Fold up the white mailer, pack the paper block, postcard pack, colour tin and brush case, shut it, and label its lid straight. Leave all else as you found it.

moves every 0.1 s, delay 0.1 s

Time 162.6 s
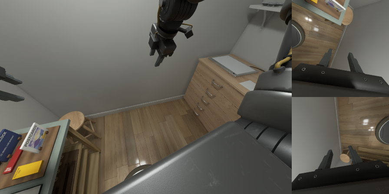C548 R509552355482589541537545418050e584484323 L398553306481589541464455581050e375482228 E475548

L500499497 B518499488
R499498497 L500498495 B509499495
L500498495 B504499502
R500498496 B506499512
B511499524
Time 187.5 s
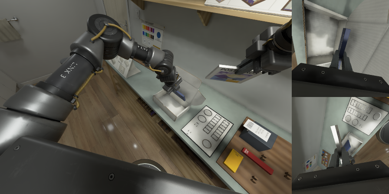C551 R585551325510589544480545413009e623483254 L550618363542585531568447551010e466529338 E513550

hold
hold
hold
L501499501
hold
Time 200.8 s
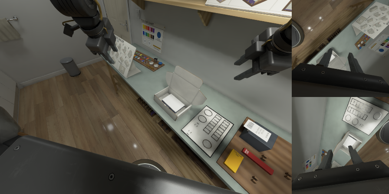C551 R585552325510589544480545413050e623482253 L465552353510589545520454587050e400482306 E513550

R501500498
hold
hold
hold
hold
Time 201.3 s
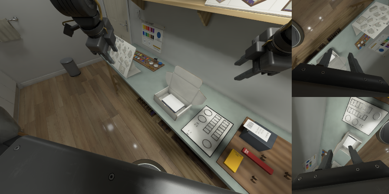C551 R585552325510589544480545413050e623482253 L465552353510589545520454587050e399482306 E513550

hold
B500500496
B498500486
B497500470
R502500498 L502499499 B495500455
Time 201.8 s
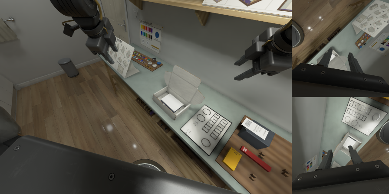C551 R585552325510589544480545413050e623482254 L465552353510589545520454587050e399482305 E513550

B494500442
L504499499 B492500433
L502499499500501500500 B492501428
R500499499 L500500500 B492501426
B492500429
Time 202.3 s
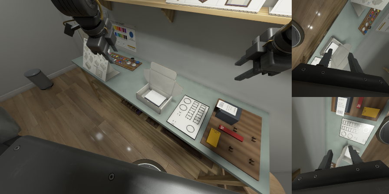C551 R585552325510589544480545413050e622482257 L465552353511589545521454586050e397482304 E513550

B492500436
B493500445
R499500500 B495500457
L498500500 B497500473
R498500502 B499500487
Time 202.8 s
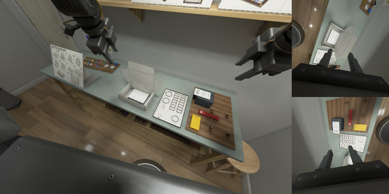C550 R585552325510589545480546413050e623482254 L465552354511589545521454586050e398482306 E513550

R497500502 L496501501500499500500 B502500490
R497500502 B507500479
R500500501 L501500501 B512500463
R504501501 B517499449
R505502500 L506500501 B520499437
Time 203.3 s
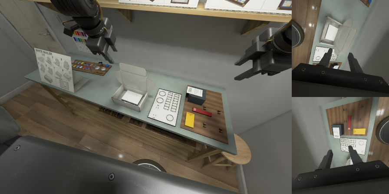C550 R585551325510589544480546413050e623482255 L465552354511589545520454586050e399482304 E513550

R504502500 B521499432
R501500499 L501500500500501500500 B522499430
B521499432
B520499435
B516499446
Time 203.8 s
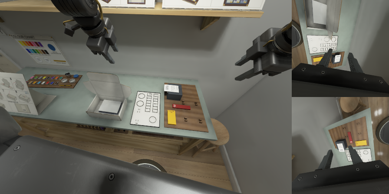C551 R585552325510589544480545413050e622482254 L465552353511589545521454586050e397482303 E513550

R500500500 B513499459
L499499498 B508500475
L497499498
R496498499 L495499498500499500500
R496498499
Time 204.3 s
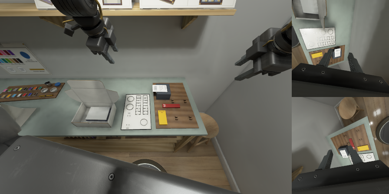C551 R585552325510589544480545413050e623482252 L465552353510589545521454586050e399482306 E513550

L499500499
hold
hold
hold
hold
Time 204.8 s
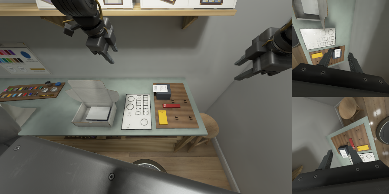C551 R585552325510589544480545413050e623482253 L465552353510589545520454587050e399482306 E513550

L524511492497510503530
L551523485495521506500
L568533482493527508500e555501527
L569536483493527508500e558504526
L563539483493527508500e558510526
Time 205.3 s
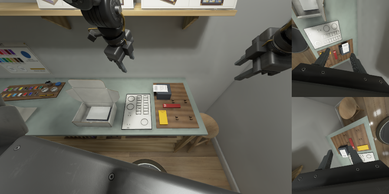C551 R585552325510589544480545413050e623482253 L484561348513593535546463581071e413482313 E513550

L555543482494527507500e557517525
L550548483494526507500e556523525
L547553485494526507500e557528523
L544556487494525507500e555532520
L540558488494524507500e552535517
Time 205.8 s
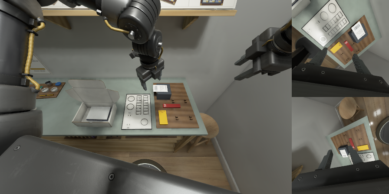C551 R585551325510589544480546413050e623482253 L510584340512597519581479555080e442491325 E513550

L533558489494523506500e547537514
L527559491495522506500
L521560492495521505500
L520562493495521505500
L519562494495520505500
